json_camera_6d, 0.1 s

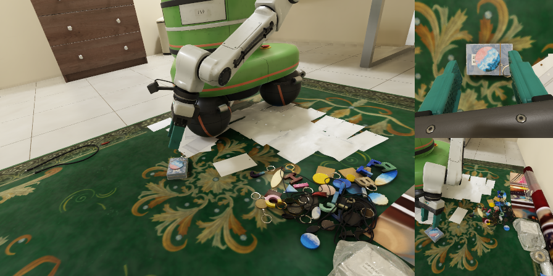R -98 3 687, -29 86 41, -18 -47 87, 58. Camera 448, -13 -86 -49
{"arm": {"position": [-0.098, 0.003, 0.687], "rotation": [-0.939, -0.183, -0.290, -0.176, -0.468, 0.866], "gripper": 0.058}}

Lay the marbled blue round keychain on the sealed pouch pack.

{"arm": {"position": [-0.093, -0.012, 0.680], "rotation": [-0.940, -0.182, -0.288, -0.175, -0.466, 0.867], "gripper": 0.058}}
